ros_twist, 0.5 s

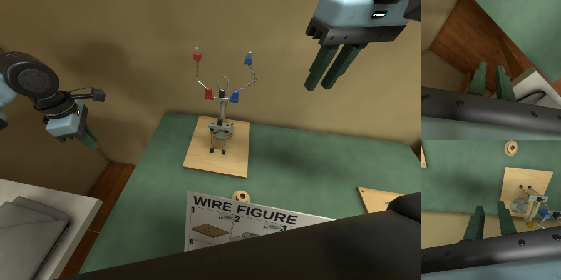R 428 -260 366, 1 0 -100, 4 100 0, 24. L 538 281 161, -1 0 -100, -99 -17 1, 17. Base. Head -10 52. Camera 203 -13 529, 61 -11 -79, -17 -98 0

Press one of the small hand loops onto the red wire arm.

right_twist: {linear: {x: -0.127, y: -0.160, z: -0.120}, angular: {x: 0.00, y: 0.00, z: 0.53}}
right_gripper: {position: 0.027}
left_twist: {linear: {x: 0.000, y: 0.000, z: 0.000}, angular: {x: 0.00, y: 0.00, z: 0.00}}
left_gripper: {position: 0.017}
cmd_vel: {linear: {x: 0.000, y: 0.000}, angular: {z: 0.000}}
head: {pan: 0.00, tilt: 0.00}
